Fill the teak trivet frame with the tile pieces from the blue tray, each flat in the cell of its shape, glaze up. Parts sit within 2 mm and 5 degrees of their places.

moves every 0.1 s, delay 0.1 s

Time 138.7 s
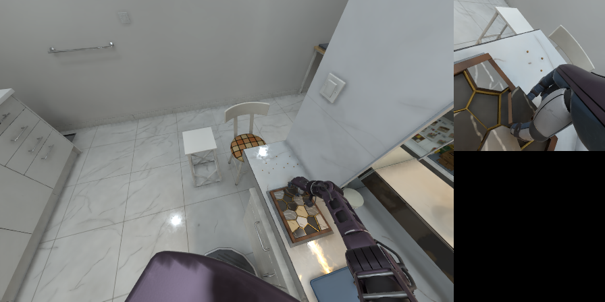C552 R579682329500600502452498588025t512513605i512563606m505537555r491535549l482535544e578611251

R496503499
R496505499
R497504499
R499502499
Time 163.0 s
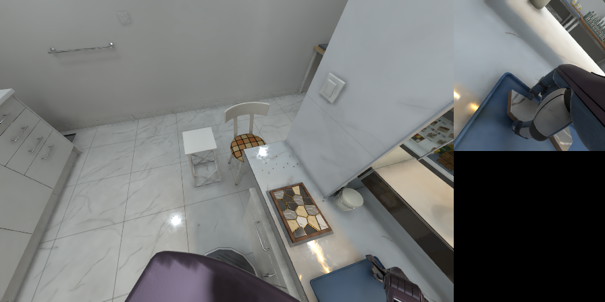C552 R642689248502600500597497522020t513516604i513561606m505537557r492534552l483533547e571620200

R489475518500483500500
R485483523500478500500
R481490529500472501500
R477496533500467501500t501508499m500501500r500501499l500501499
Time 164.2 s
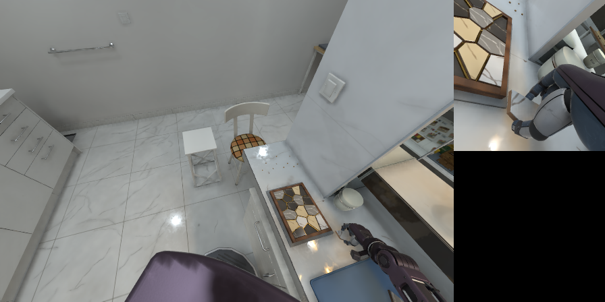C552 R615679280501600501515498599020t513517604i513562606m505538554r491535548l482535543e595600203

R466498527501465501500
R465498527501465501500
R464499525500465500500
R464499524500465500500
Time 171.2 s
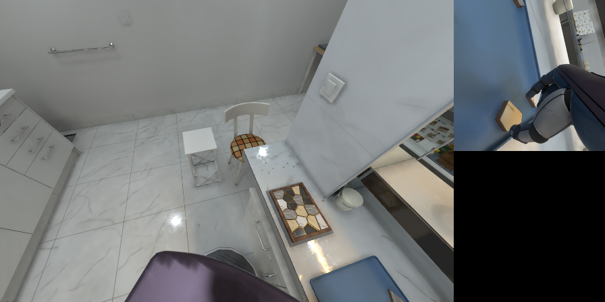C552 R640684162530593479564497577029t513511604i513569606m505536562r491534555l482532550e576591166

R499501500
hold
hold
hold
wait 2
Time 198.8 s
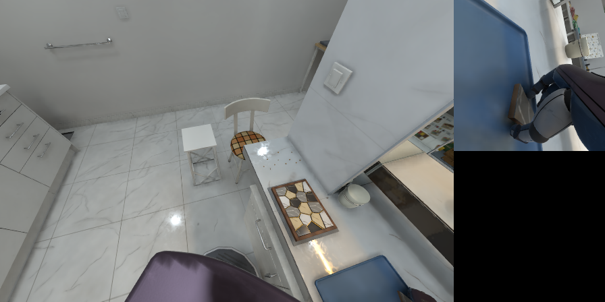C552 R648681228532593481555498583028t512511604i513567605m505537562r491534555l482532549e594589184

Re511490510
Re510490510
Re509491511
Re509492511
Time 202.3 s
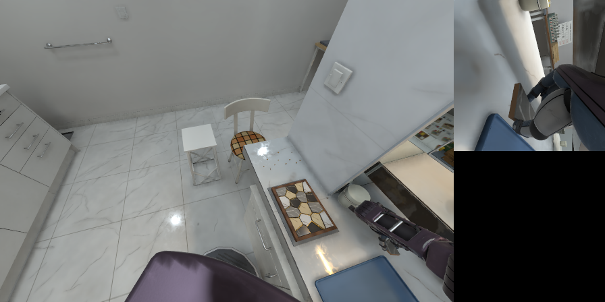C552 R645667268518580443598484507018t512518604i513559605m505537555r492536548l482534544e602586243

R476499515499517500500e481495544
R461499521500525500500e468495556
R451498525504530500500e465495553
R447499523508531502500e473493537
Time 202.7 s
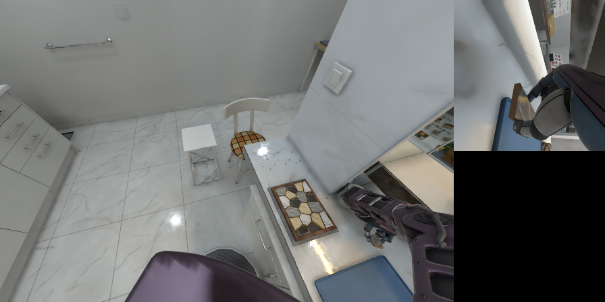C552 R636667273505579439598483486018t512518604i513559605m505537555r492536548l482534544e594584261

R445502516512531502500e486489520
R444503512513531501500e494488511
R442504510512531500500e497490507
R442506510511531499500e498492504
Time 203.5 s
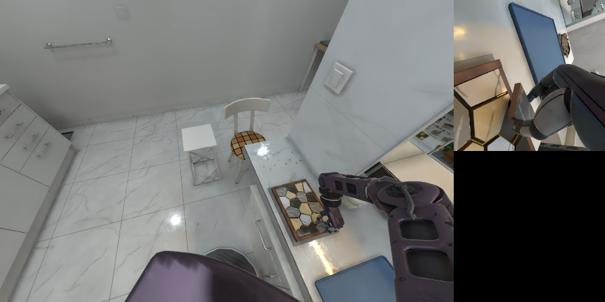C552 R592671286469593479551497414018t513518604i513559605m505537555r492536548l482534544e586578274

R488504500500506501500
hold
hold
hold
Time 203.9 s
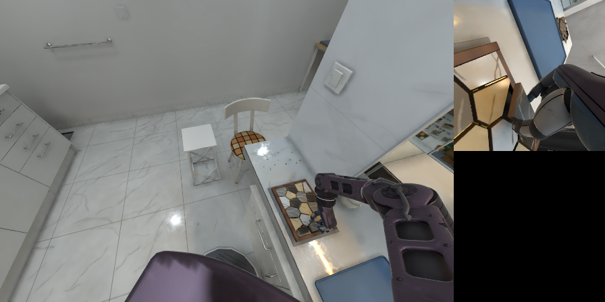C552 R588673286467592481545498411018t513518604i513559605m505537555r492536548l482534544e585580274

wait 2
R498499498
hold
Rt499508499
hold
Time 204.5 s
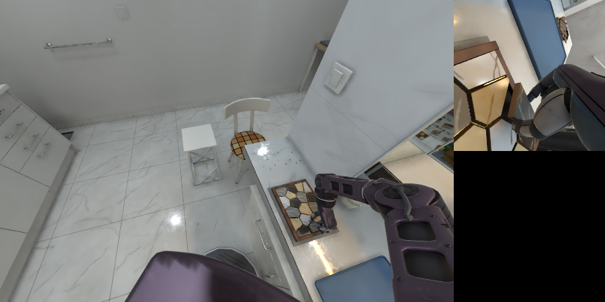C552 R587673286467592481545498411018t513518604i513559605m505537555r492536548l482534544e585580273

hold
R499502499
R499504499
R499504499
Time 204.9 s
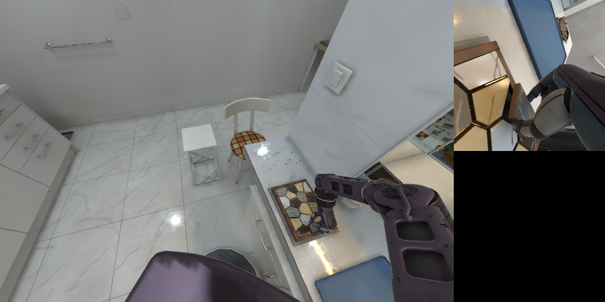C552 R587673286467592481545498411018t512518605i513559605m505537555r492536548l482534544e585580273

R499503499
R499503499
Rt501506499i501494499
R498501500t500502500i500498500
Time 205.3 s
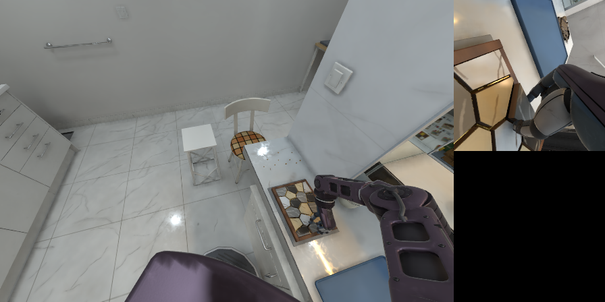C552 R588675286467592481545498411018t511518605i513559605m505537555r492536548l482534544e584582273

Rt500499500i500501500
Rt501496500i500503500
Rt501494500i500504500
hold
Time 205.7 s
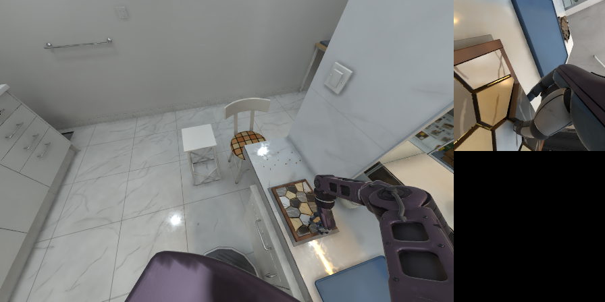C552 R587675286467592482545498411019t511517604i512562605m505537555r492536548l482534544e584582274

hold
Rt501496500
hold
Rt502496501
R499499499500500499500
R499494499
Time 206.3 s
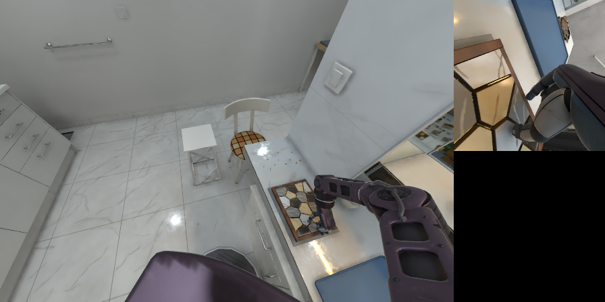C552 R587675286467592482545498411025t510513604i512564605m505537555r492536548l482534544e584582273

R499487500500499499500t503492500i500506500m500500502r500500501l500500501
R498471500500495499500t501484499i500518500m500500505r500500503l500499503
R497457499501490499500t500480498i500523498m500500505r500498505e515455501
R497459497502485498500m500500505l501498503
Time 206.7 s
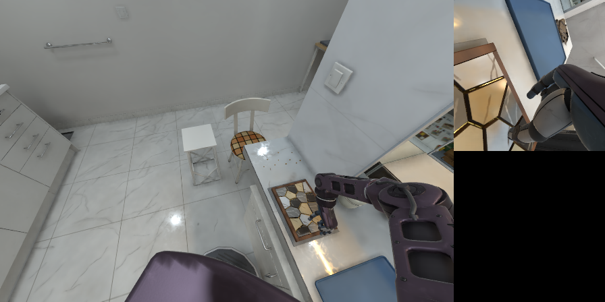C552 R587669286468593481547498412037t513505605i512571606m505537557r492536549l482534545e587576273

R496470497502479496500r500500502l501499502
R494483496503473496500m500500502r500500502l501499502
R493493497504469496500i500501500
R494498496505467496500m500500501l500500501e504494496
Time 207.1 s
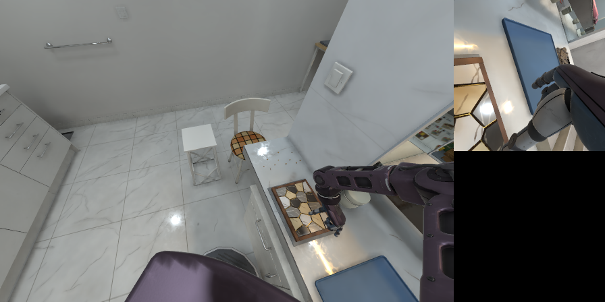C552 R587657285477595478566499425060t512489603i512588604m505537561r492534553l482532548e590560275

R494499495506467497500r500500501e506498494
R494500494507468498500e508499492
R494500495507468498500l500501501e509503490
R495499495507467499500e513506484
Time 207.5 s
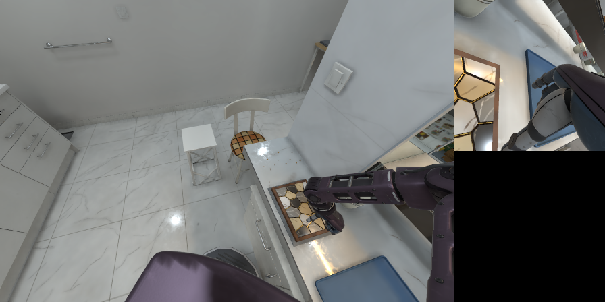C552 R585656283492597478593499463061t513489603i512589604m505537562r492534555l482532549e592558273

R495499495507467500500e515506481
R495500494507467501500e518509475
R495500495507467501500e522512467
R495500495507467502500e522511463
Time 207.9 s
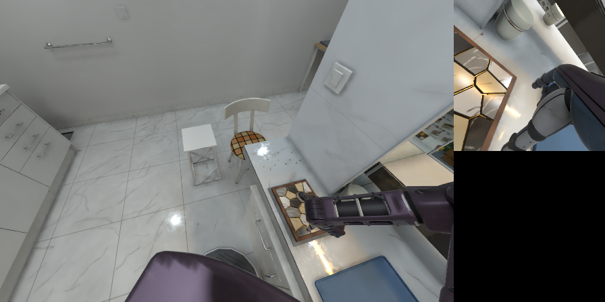C552 R584656281502599487599500515061t513489603i512589604m505537562r492534555l482533550e598561265

R496500495507468503500e521510458
R497500495506472503500e520506457
R498499496505477502500e515503463
R498500497503484502500e508503474
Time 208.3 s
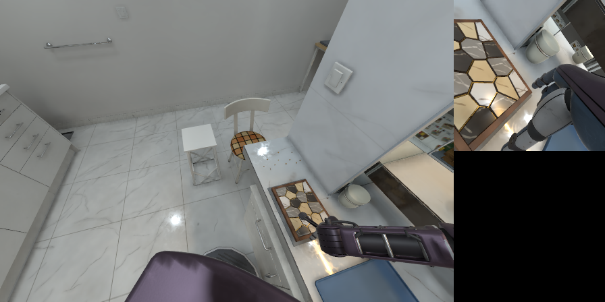C552 R582656280502600497583500556061t513489603i512589604m505537562r492534555l482533550e606565250

R498500499501490501500
hold
R500500500500498500500
R500500500
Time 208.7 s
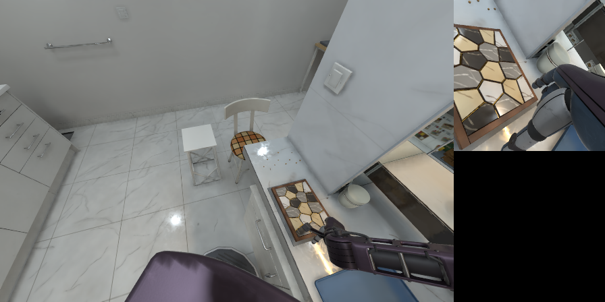C552 R581656279500600500572500569061t513489603i512589604m505537562r492534555l482533550e608565243

hold
R499499500
hold
hold
R499500501
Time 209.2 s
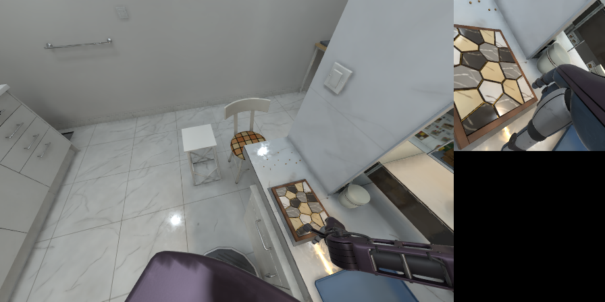C552 R582656279500600500572500570061t513489603i512589604m505537562r492534555l482533550e608565243

hold
hold
hold
hold
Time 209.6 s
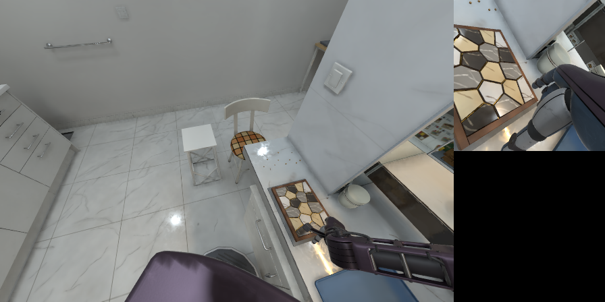C552 R582656279500600500572500570061t513489603i512589604m505537562r492534555l482533550e608565243

hold
hold
hold
hold
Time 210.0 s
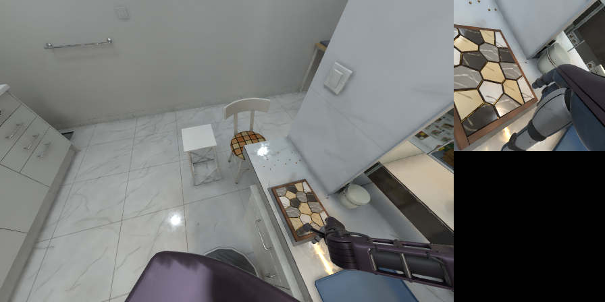C552 R582656279500600500572500570061t513489603i512589604m505537562r492534555l482533550e608565243

done
